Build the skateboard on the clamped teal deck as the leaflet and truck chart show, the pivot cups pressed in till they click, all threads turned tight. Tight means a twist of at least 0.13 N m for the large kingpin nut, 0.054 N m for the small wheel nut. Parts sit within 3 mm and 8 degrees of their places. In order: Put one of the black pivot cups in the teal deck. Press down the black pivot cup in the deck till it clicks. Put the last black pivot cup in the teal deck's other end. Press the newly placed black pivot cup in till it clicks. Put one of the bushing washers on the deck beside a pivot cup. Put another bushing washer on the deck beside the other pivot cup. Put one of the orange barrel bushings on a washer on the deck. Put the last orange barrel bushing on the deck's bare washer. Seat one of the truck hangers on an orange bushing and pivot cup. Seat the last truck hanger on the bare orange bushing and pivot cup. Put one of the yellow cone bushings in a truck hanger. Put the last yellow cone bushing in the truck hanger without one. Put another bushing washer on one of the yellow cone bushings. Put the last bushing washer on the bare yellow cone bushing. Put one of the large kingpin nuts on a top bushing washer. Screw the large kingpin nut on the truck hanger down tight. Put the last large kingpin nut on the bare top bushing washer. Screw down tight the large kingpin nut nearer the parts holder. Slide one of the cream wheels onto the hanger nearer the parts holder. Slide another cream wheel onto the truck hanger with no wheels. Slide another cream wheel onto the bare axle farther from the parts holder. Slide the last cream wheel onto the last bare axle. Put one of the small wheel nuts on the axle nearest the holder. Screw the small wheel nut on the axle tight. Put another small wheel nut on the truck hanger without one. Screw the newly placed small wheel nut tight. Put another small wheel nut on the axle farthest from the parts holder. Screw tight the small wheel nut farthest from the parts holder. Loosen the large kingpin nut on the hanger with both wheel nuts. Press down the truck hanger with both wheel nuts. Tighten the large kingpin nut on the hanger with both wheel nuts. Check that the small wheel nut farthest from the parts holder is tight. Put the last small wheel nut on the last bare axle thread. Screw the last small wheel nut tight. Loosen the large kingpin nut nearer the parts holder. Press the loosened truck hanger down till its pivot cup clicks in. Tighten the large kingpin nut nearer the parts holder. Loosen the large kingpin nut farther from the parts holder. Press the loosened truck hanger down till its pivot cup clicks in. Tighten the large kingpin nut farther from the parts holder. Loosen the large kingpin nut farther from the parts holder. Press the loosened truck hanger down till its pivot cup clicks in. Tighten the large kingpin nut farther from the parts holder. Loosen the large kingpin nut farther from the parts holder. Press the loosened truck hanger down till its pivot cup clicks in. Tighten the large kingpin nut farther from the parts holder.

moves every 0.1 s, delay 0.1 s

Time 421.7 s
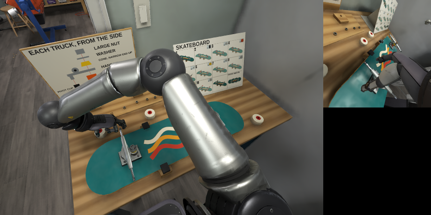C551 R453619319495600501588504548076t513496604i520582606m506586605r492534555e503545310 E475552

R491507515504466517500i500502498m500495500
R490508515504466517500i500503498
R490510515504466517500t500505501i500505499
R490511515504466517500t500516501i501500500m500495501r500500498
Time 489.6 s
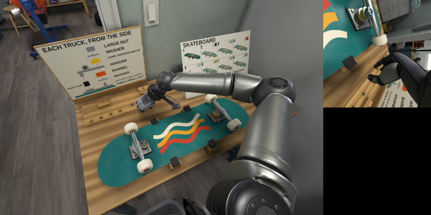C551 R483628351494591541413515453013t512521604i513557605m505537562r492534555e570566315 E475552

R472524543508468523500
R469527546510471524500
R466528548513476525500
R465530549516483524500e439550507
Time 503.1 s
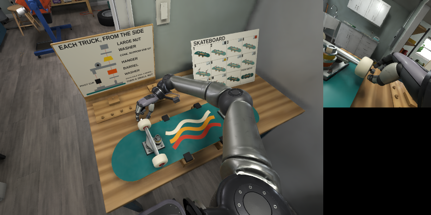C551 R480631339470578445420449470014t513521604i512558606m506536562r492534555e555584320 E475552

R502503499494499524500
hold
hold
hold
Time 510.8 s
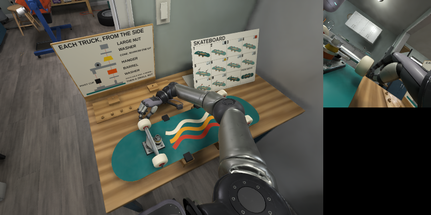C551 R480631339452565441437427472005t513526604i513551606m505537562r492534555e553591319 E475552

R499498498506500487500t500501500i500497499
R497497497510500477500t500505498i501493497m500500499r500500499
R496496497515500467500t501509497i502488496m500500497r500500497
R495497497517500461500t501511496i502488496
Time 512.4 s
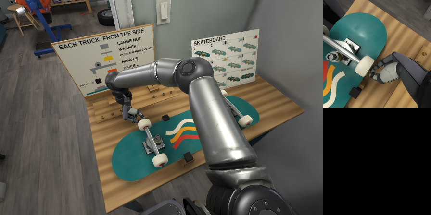C551 R479632339581559499443578474003t513528604i514549605m505537554r492535548e518557320 E475552

R498503498513500471500
hold
R500500499503499495500
hold
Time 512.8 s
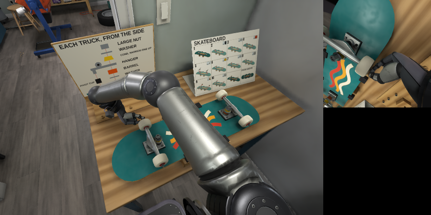C551 R479632338597525505475596489003t513528604i514548605m505538553r492536547e501562314 E475552

hold
R500499499500500500500
Rt501505498i501495498
R499499498499500502500t500501500i500499500
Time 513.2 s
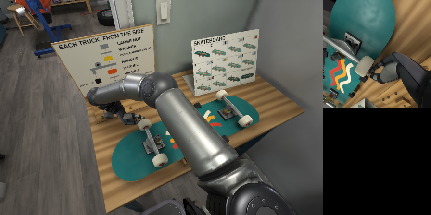C551 R479632338597524506476597490003t513528604i514548605m505538553r492536547e500562314 E475552

R499498498498500505500t500498500i500501500
R499497498496500510500t500497500i500503500
R501496499490500521500t500496500i500504500e535489515
R503494500483500538500t500494500i499508500m500500502r500499502
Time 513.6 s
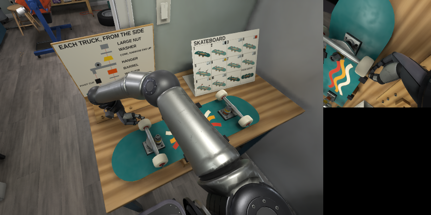C551 R479632338596529506472595487006t513525604i514550605m505538553r492536547e502561314 E475552

R505492502477500552500t500496500m500499505r500499504
R507491502474501561500m500499504r500499505
R507491502472501564500m500499506r500499505e599523512
R508493502472501565500m500501503r500499504e592540503
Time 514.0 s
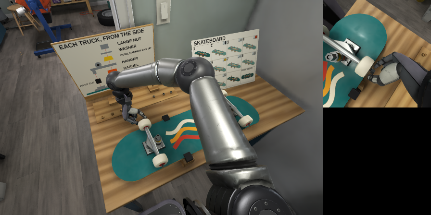C551 R479632338570571494431565468014t513521604i513558605m505537556r492535550e525557322 E475552

R509496504472501565500m500501503r500500503e576553496
R510499505472501565500m500500502r500500502e557560490
R509501505472501565500m500500502e533564489
R509503505472501565500e511567489
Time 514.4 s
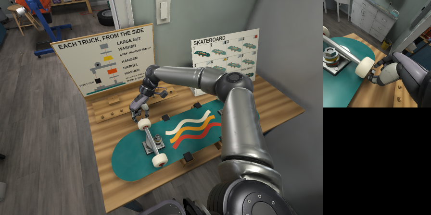C551 R479631338506593464410490458015t513520604i513558605m505538560r492534555e552571322 E475552

R507504504477502554500m500500501
R505504502486502535500
hold
Rm500499501
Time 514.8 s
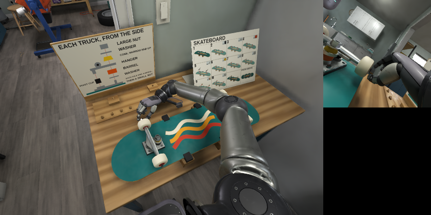C551 R480631339454567442435430471015t513520604i513558605m505537561r492534555e554590319 E475552

hold
hold
Rt500503501i500495500
R499500499500500499500
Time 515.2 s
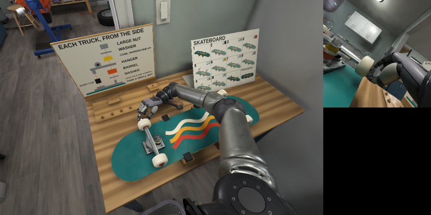C551 R481631339450564441438426472015t513520604i513558605m505536562r492534555e554591319 E475552

R499499499500500498500t500504500i500494500
Rt500505500i501494500
R499499499501500498500t500506500i501494500
R500499499501500498500i501494500
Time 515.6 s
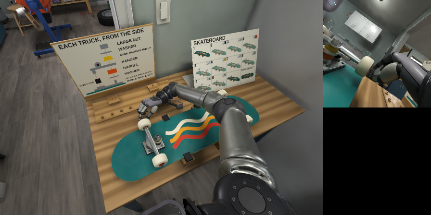C551 R480631339451565441437427472006t513525605i513551606m505536562r492534555e554591319 E475552

R500499499501500498500t500505500i500494500
R500499499502500496500t500504498i500495498
R498499498506500487500t500508497i501491496m500500498r500500498
R497498498510500477500t501512495i502487494m500500497
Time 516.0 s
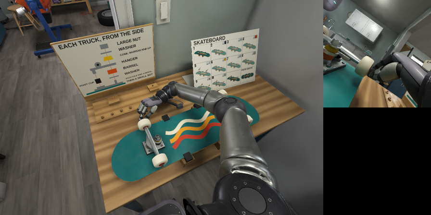C551 R481631339454567442435430471003t513527605i513549606m505536562r492534555e554590319 E475552

R496497498515500467500t501511496i502488495r500500497
R495496497517500462500m500500497
R494496497519500459500t501510497m500500497r500500498
R494497497519500458500r500500498
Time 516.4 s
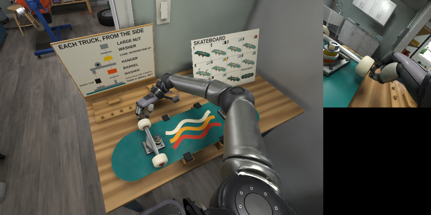C551 R480631339483587455415463462002t513528604i513549605m505537559r492534552e555580321 E475552

R494498497519500457500e474461506
R494499497519500457500m500500497r500500498
R494500497519500458500
R494501497519500458500r500500498
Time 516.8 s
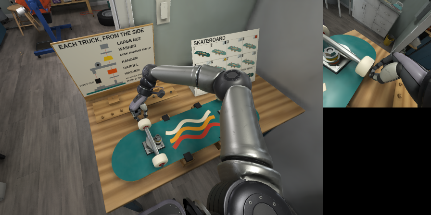C551 R480631339528593474410516459002t513528604i513549605m505537556r492534550e548567323 E475552

R494502497520500458500m500500498r500501498
R494503497520500457500
R495503497520500457500e432490489
R496504497519500458500m500501499r500501499
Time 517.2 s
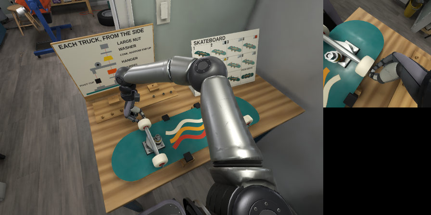C551 R479632338569572493430564468002t513528604i513548605m505537554r492535548e529557322 E475552

R497505498519500458500
R497505498518500460500
R497503498513500471500
hold
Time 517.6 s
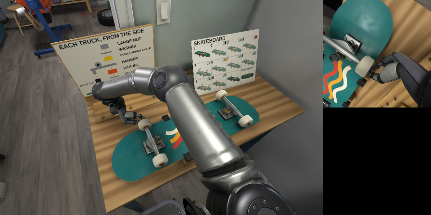C551 R480632339595532504469594485003t513528604i513548605m505538553r492536547e506559317 E475552

hold
hold
hold
R499498498500500501500t500508498i501492498
R499498498499500503500t500503499i500497499
